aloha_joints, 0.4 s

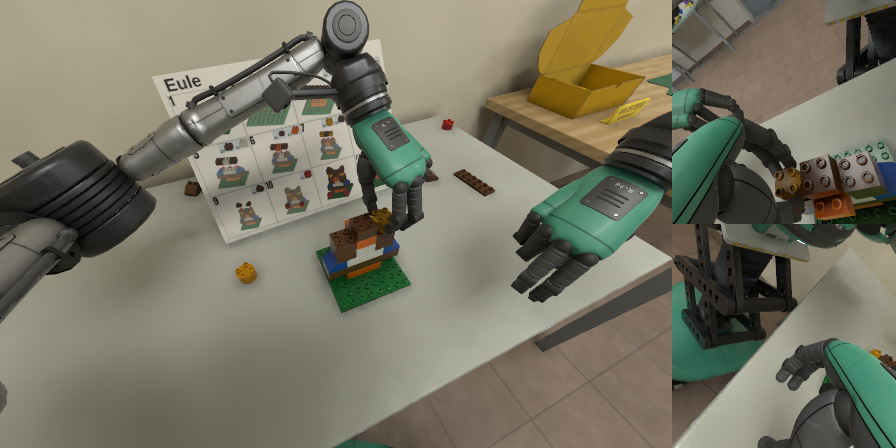R joints 125 69 -104 110 133 -89 -91, 417 -227 91, 1 0 -100, -64 77 -1, 55, tips 15 12 124, 24 81 125, 6 82 125, -10 40 66, -21 39 60. L joints 98 22 -68 85 116 -95 -69, 475 -13 121, -1 -2 -100, 71 71 -2, 24, tips 15 -26 124, 23 -66 125, 6 -65 124, -10 -43 56, -22 -42 51. Torso joints 116. Base. Head 8 30. Camera 220 12 382, 66 12 -74, 13 -99 -4
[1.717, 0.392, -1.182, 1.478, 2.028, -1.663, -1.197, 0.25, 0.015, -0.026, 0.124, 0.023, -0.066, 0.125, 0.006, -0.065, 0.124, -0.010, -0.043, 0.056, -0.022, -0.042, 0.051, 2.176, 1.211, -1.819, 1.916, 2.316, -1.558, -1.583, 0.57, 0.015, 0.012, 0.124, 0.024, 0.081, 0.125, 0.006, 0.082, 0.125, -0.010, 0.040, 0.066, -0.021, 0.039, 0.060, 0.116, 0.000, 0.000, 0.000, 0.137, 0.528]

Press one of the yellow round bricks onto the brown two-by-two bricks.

[1.720, 0.390, -1.180, 1.477, 2.029, -1.669, -1.190, 0.26, 0.015, -0.025, 0.124, 0.024, -0.067, 0.125, 0.006, -0.066, 0.124, -0.010, -0.043, 0.056, -0.021, -0.041, 0.051, 2.178, 1.211, -1.817, 1.917, 2.318, -1.560, -1.580, 0.59, 0.015, 0.011, 0.123, 0.024, 0.082, 0.125, 0.006, 0.083, 0.125, -0.010, 0.040, 0.066, -0.021, 0.039, 0.060, 0.115, 0.000, 0.000, 0.000, 0.136, 0.528]
